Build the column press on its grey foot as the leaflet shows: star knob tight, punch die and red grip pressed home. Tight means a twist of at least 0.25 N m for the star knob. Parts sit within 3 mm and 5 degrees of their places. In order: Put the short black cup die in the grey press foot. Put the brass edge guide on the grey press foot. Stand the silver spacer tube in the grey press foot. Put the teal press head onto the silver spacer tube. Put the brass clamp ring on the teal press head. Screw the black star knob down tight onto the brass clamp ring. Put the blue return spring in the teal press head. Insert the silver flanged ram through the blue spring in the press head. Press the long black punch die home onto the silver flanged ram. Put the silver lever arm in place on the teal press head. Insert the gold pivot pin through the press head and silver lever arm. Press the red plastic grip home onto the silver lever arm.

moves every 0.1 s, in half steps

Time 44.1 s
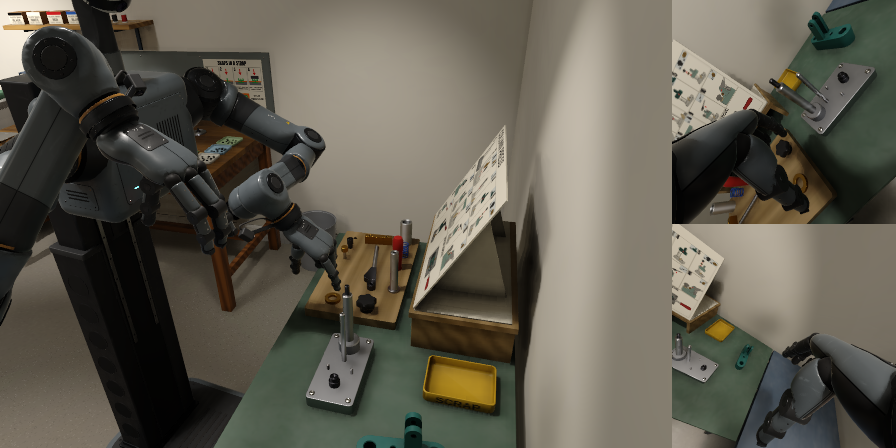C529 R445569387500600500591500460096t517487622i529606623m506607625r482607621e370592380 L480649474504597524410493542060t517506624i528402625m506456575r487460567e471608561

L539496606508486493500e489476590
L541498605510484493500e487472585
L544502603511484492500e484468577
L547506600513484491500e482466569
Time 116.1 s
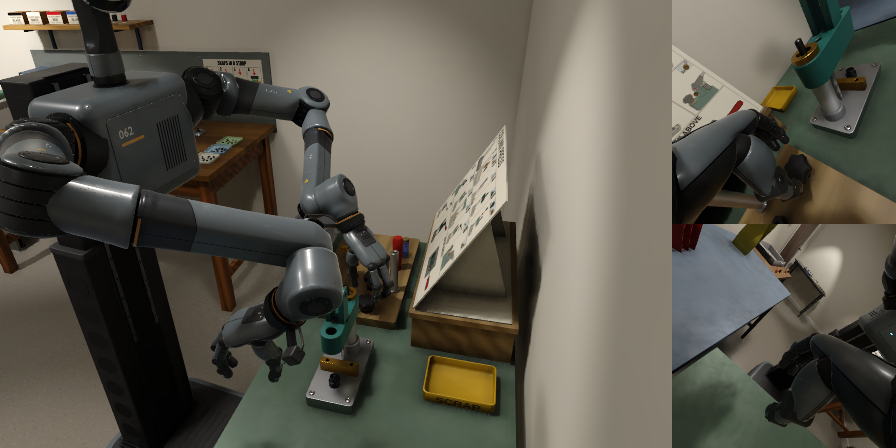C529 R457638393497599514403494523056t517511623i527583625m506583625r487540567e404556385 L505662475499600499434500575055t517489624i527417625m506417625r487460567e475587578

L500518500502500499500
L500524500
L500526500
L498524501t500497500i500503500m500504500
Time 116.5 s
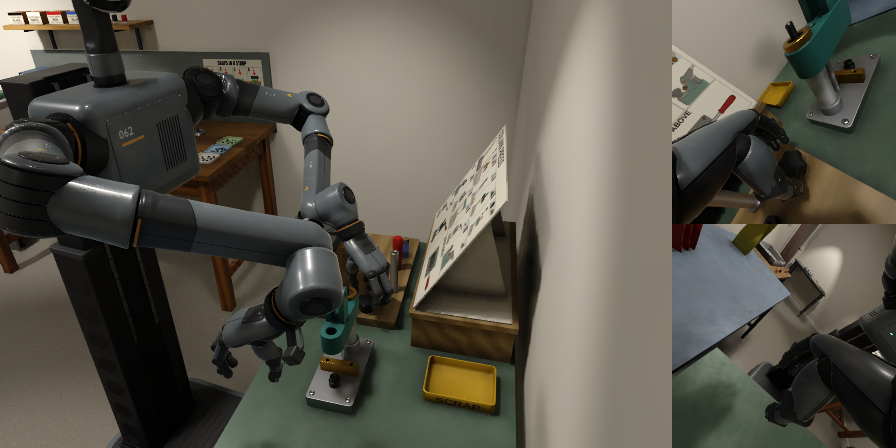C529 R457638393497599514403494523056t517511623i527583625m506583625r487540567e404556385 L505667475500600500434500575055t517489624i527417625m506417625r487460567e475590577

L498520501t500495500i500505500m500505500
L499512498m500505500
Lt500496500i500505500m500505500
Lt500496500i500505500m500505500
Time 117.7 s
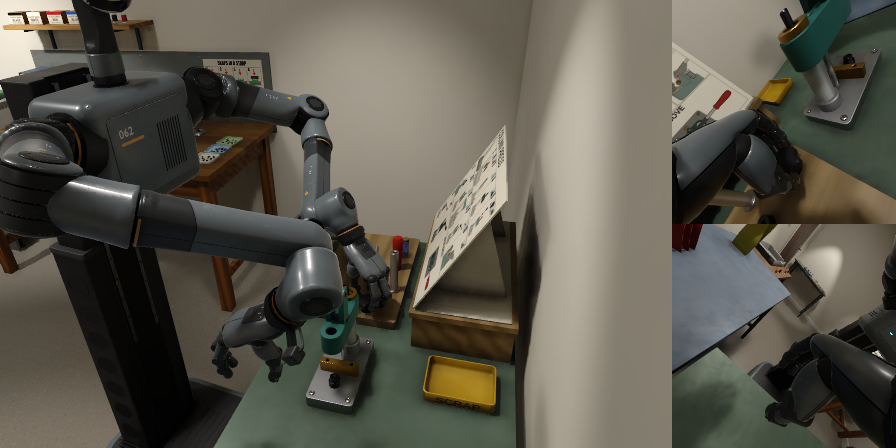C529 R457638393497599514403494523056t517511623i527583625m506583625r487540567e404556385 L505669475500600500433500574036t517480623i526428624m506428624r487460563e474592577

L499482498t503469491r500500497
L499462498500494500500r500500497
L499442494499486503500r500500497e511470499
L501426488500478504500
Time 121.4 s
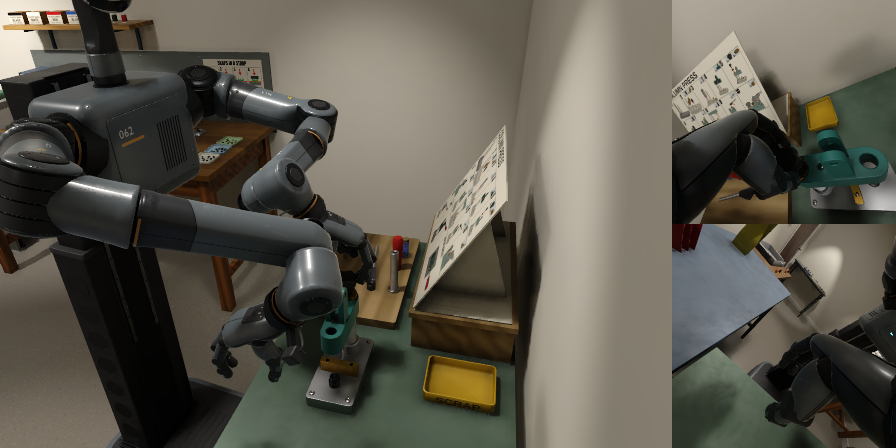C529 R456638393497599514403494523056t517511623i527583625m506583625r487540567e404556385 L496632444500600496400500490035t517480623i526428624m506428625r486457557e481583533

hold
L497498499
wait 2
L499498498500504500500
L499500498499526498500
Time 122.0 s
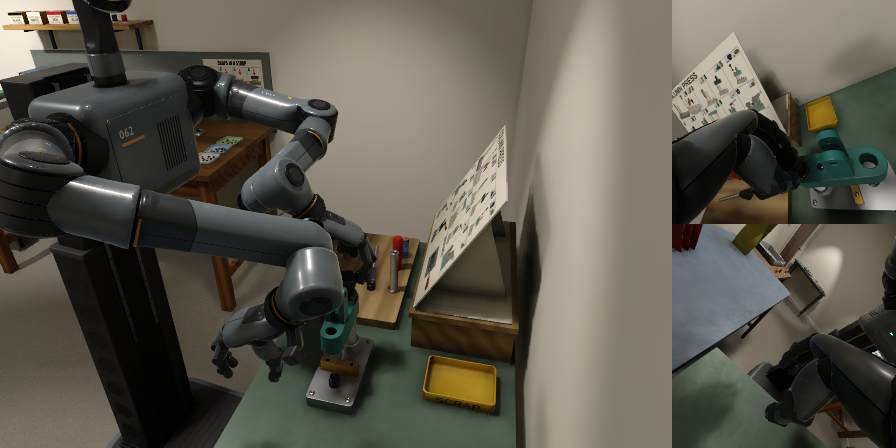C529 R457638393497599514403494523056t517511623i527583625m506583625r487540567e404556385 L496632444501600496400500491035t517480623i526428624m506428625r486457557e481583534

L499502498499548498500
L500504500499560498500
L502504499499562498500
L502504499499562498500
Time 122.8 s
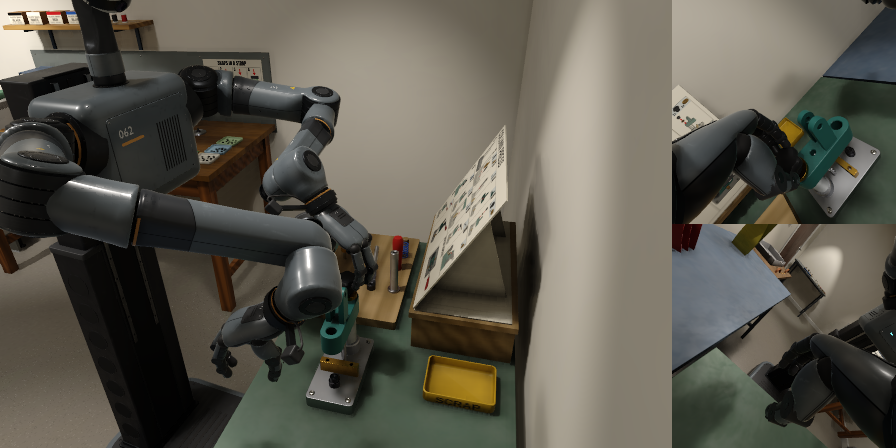C529 R456638393497599514403494523056t517511623i527583625m506583625r487540567e404556385 L495632444500600496418503557035t517480623i526428624m506428625r486457557e483580550

L504504498500500500500t502476494i499512497m500512496
L505504497t501492499i500504499m500504499
L507504496503498501500t500501500i500499500m500499500
L509504495i500498500m500498500
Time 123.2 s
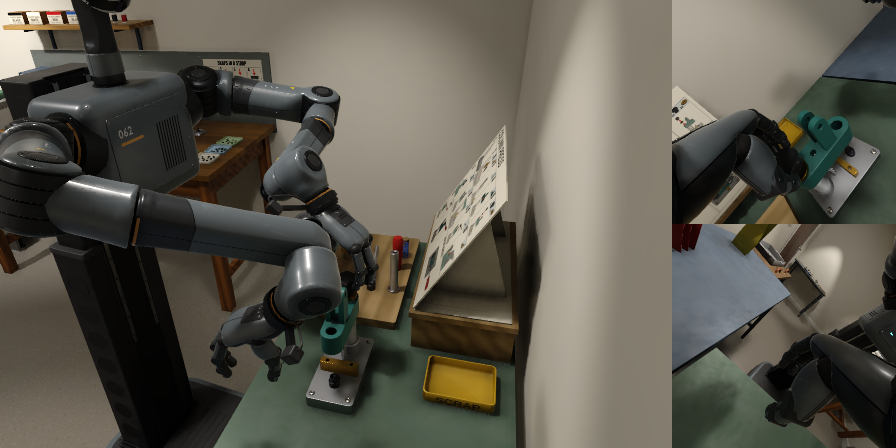C529 R456638393497599514403494523056t517511623i527583625m506583625r487540567e404556385 L495632444500600497418502557038t517483623i526428624m506428625r486457557e484580550

L511502494t500500499i500497500m500497500
L512500496503498501500t500499500i500497500m500497500
L513500495t501501500i501494500m500494500r500501501e502486492
L518500495503498501500t501504500i501491500m500491500r500501505e502486492
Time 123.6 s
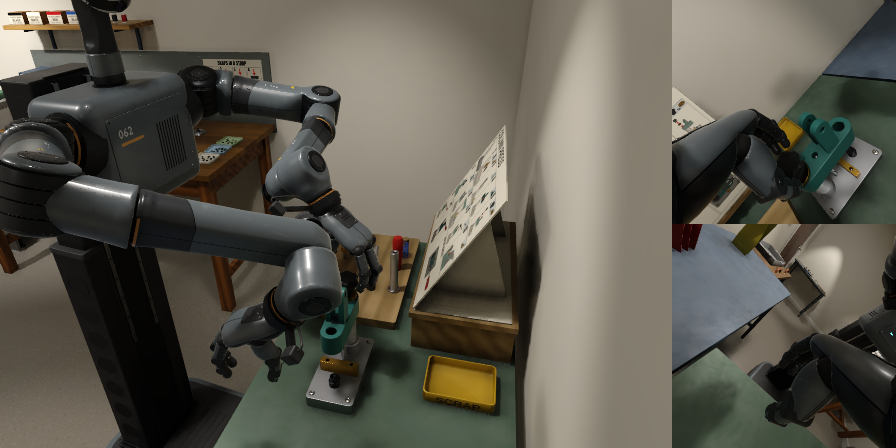C529 R456638393497599514403494523056t517511623i527583625m506583625r487540567e404556385 L497632443500600498418500557049t517489623i526424624m506424625r486457557e484579548

L525500505i501493500r500503507e501494502
L532500512t500498500r500502507
L541500512t498494500m500499500r500501505
L544500501t498491500r500500503
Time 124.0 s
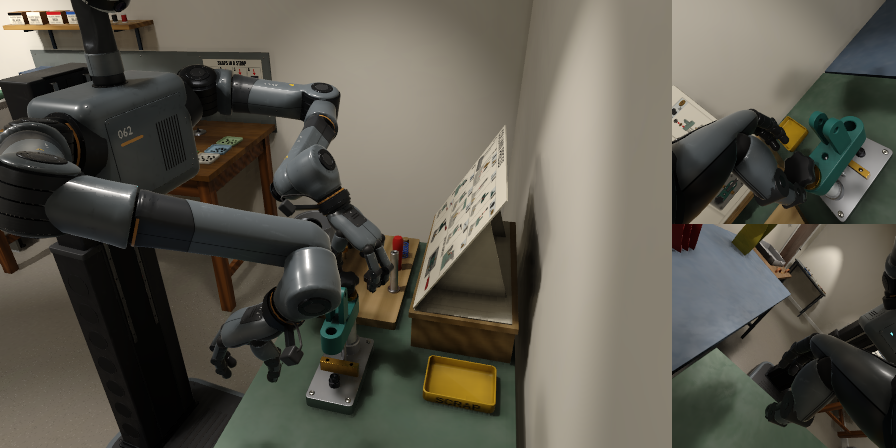C529 R456638393497599514403494523056t517511623i527583625m506583625r487540567e404556385 L502632445499600499418500557064t517498623i527417624m506417625r487460565e484578549

L541500483t499489500
L528502467t502488501r500500501
L511500458t504488501
R498500496 L491500455t506491501
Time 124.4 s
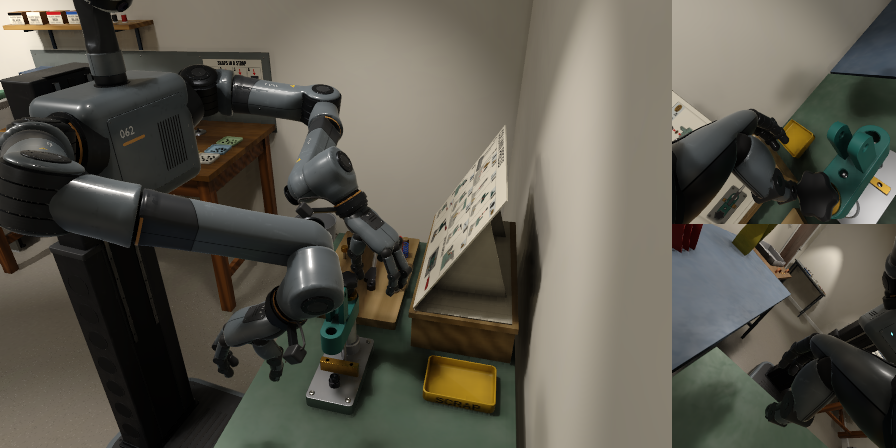C529 R457638393497599514403494523056t517511623i527583625m506583625r487540567e404556385 L509632440499600499418500557053t512487623i527417624m506417625r487460566e484578545

R496500497 L473502462t507496500
L462502472500498500500t506501500
L459502491t505505500
L461502507t503509501
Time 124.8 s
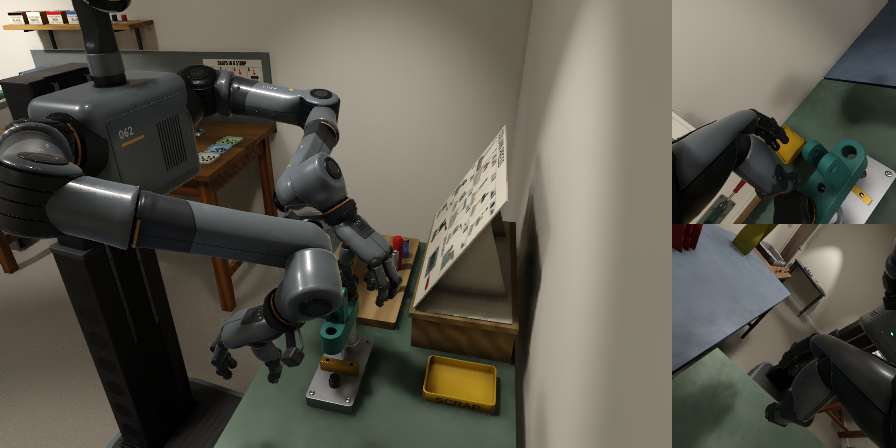C529 R456638392497599514403494523056t517511623i527583625m506583625r487540567e404556385 L502632434499600499418500557045t519479623i527417624m506417625r487460567e483579539

R501498502 L469504523t501511501e502498521
L480502534t498512501
L494502540t495511500
L508502541t494509500
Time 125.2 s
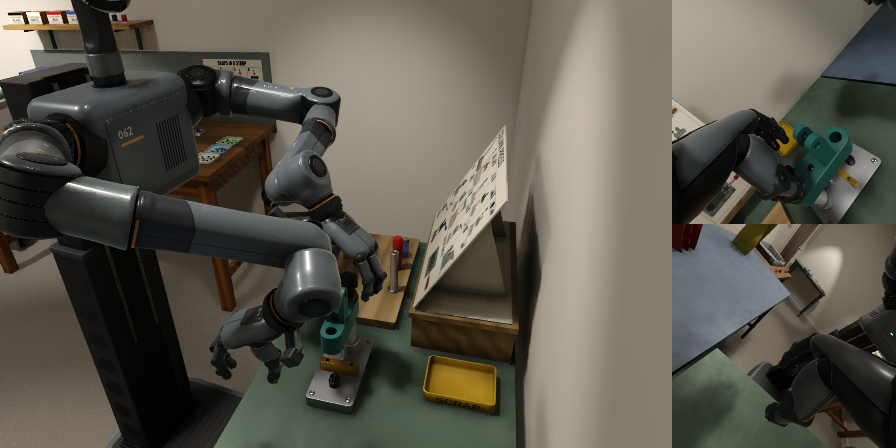C529 R456638392497599514403494524056t517511623i527583625m506583625r487540567e404556385 L497632439499600499418500557056t523490624i527417624m506417625r487460567e484579544

L522502536t494505499
R502500504 L533500528t493500499
L541500512t494497499
L542500498t495494500
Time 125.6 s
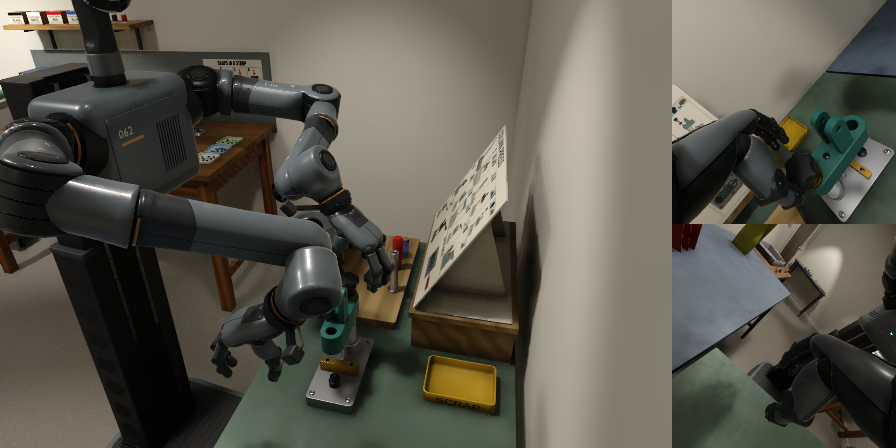C529 R456638393497599514403494523056t517511623i527583625m506583625r487540567e404556385 L502633445499600499418500557064t516498623i527417624m506417625r487460567e484578550

L535500481t498492500
L527500470t501491500
R498502496 L510500460t504490501e500494462
L494500455t506491501
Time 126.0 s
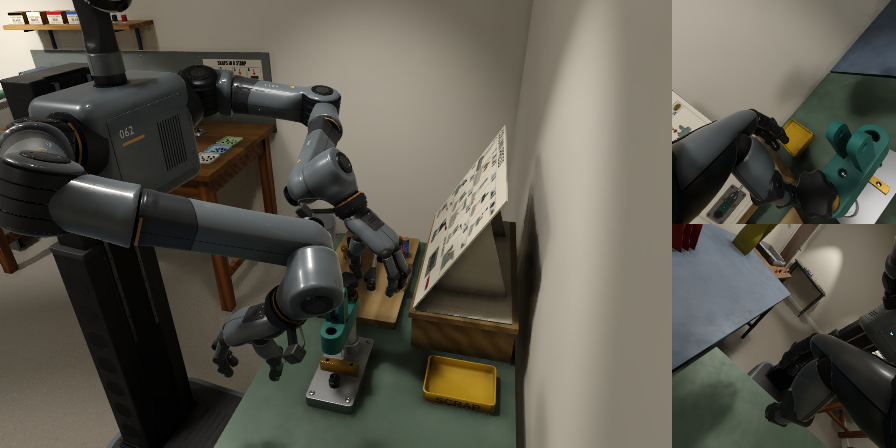C529 R457638393497599514403494523056t517511623i527583625m506583625r487540567e404556385 L509633440499600500418500557057t510491622i527417624m506417625r487460567e484578545

L474500460t508494501
R496500497 L461500469t508499501
L455502488t508505501
L459502504t505508501
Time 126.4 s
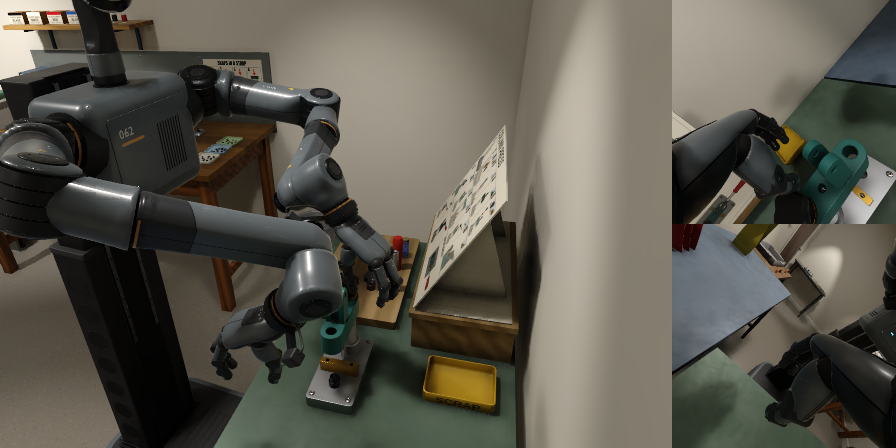C529 R456639392497599514403494523056t517511623i527583625m506583625r487540567e404556385 L503633433499600499418500557046t518480623i527417624m506417625r487460567e483578539

L476502511t503510501
R502498504 L493502508t499510500
Lt497510500
Lt496508500
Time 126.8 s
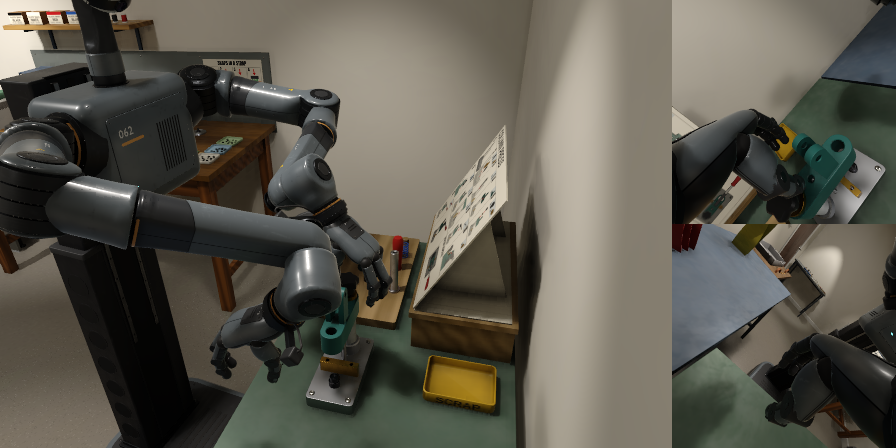C529 R456638393497599514403494524056t517511623i527583625m506583625r487540567e404556385 L499633434499600499418500557054t522488624i527417624m506417625r487460567e483579540

Lt495507500
R501498502 L495500512t495505499
L489500526t495504499
L492500536t494503499
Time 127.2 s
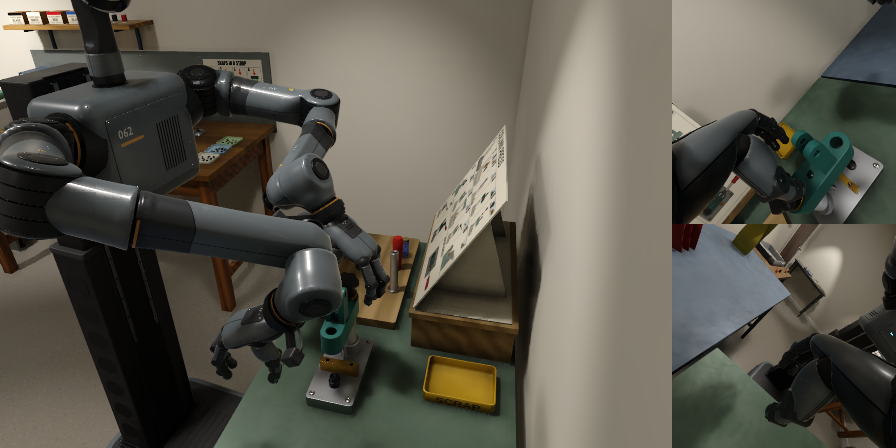C529 R456638392497599514403494524056t517511623i527583625m506583625r487540567e404556385 L498633436499600499418500557059t520492624i527417624m506417625r487460567e483579542

L503500539
L517500536t494500500
L530500529t495497500e502492529
L536500517t496495500e502488517
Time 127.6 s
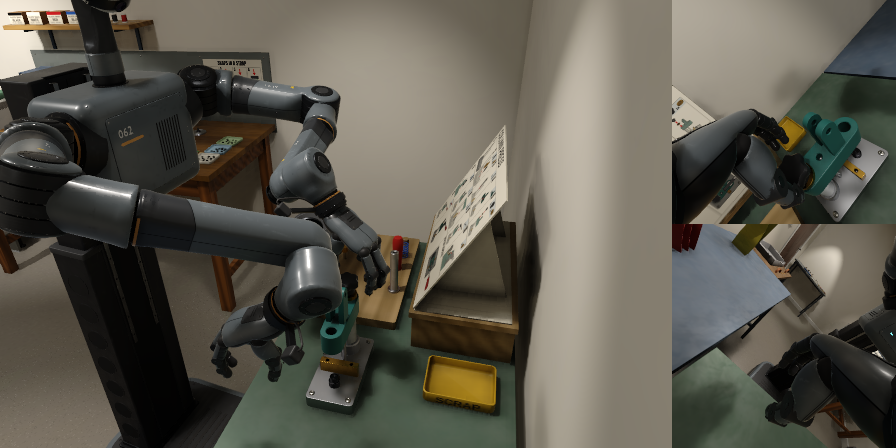C529 R456638393497599514403494523056t517511623i527583625m506583625r487540567e404556385 L499633443499600499418500557063t516497623i527417624m506417625r487460567e484579549

L540500503t498492500
L537500489t500491500
R499500498 L529498473t502490500
L516498462t504491501
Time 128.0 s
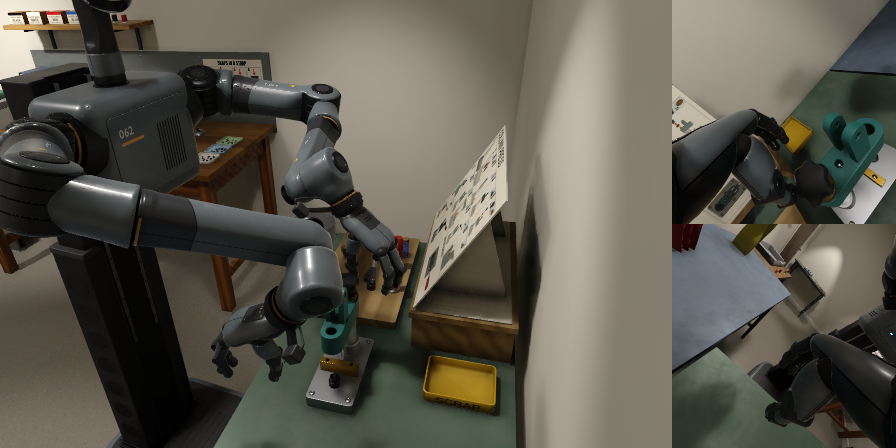C529 R457638393497599514403494523056t517511623i527583625m506583625r487540567e404556385 L507633443499600500418499557059t511493623i527417624m506417625r487460567e484578547

L499498455t506492501
L482500458t507494501
R496500497 L466500466t508499501
L458502482t507504501
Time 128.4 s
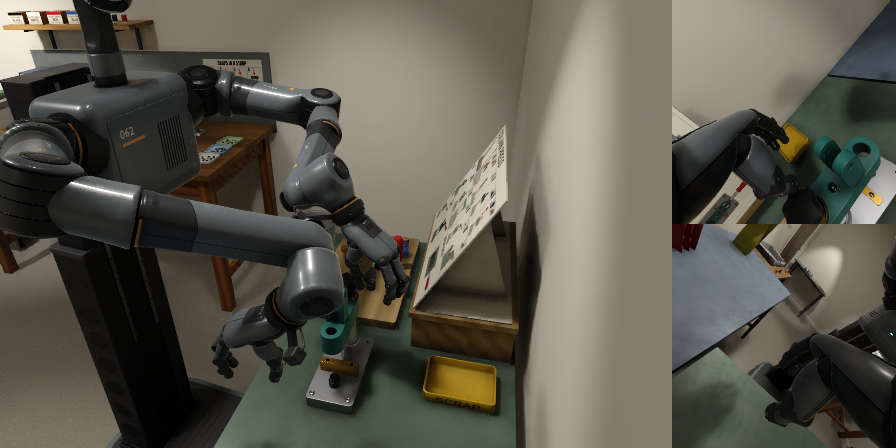C529 R457638393497599514403494523056t517511623i527583625m506583625r487540567e404556385 L506633435499600500418500557046t515480623i527417624m506417625r487460567e483579540

L456502499t505508501
L464502517t503510500e502496512
R502500504 L473502530t500511500e504494528
L487502539t497511500
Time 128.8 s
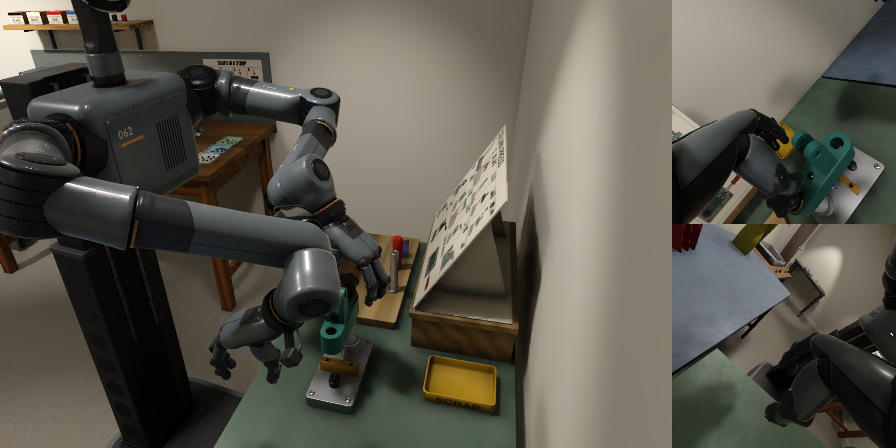C529 R456638392497599514403494524056t517511623i527583625m506583625r487540567e404556385 L498633436499600499418500557051t523485624i527417624m506417625r487460567e484578541

L500502541t495509500
L516502537t495507499
R502498504 L529502532t494502499
L537500518t493498499
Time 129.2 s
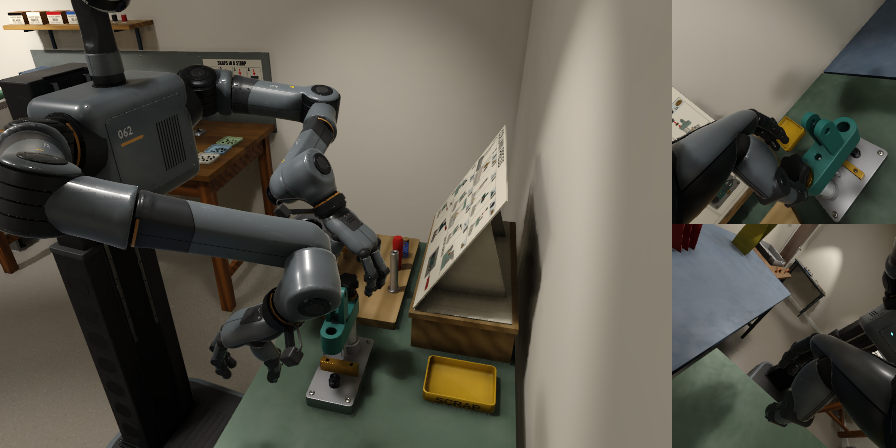C529 R456638393497599514403494524056t517511623i527583625m506583625r487540567e404556385 L500634444499600499418500557064t520498623i527417624m506417625r487460567e484578549

R502500499 L540500503t494495500
L538500486t496493500
L530500472t499492500
R499502498 L516498462t502491501
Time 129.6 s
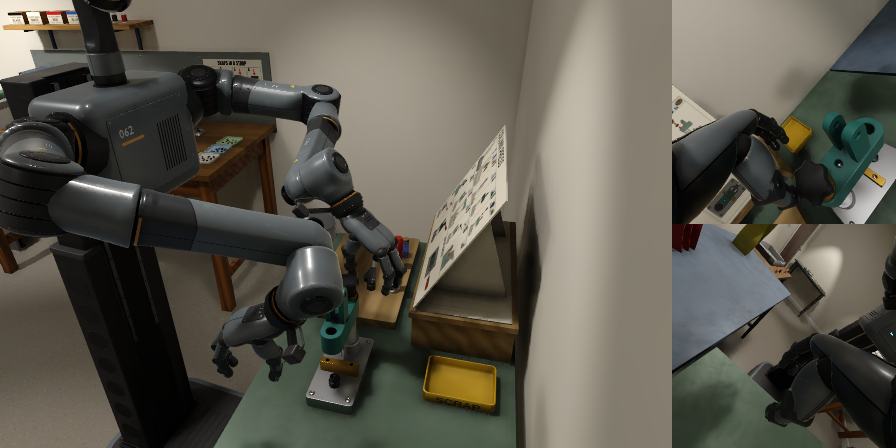C529 R457638393497599514403494523056t517511623i527583625m506583625r487540567e404556385 L507634444499600500418499557063t512496623i527417624m506417625r487460567e484578547

L499498455t505490501
R496500497 L482500458t507492501
L465502464t508497501e497498470
L456502481t508503501
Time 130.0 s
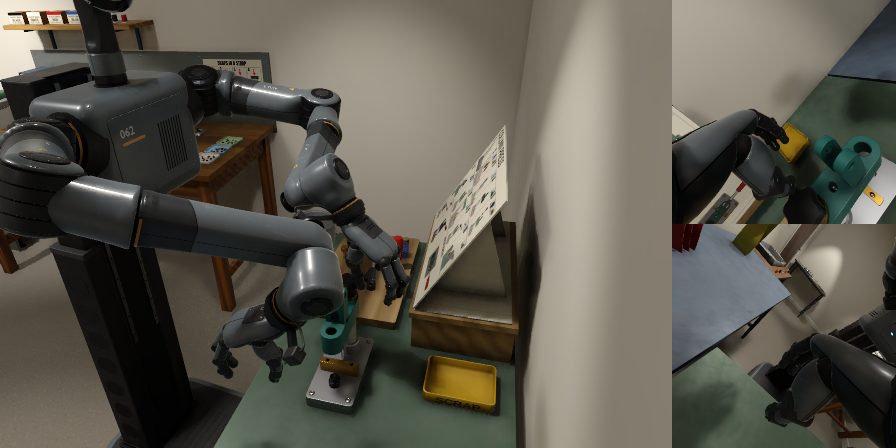C529 R457638393497599514403494523056t517511623i527583625m506583625r487540567e404556385 L507634436499600500418500557048t512481623i527417624m506417625r487460567e483578540

L453502498t506507501
L462504518t504510501
R503498505 L474502532t501511500
L487502539t498511500
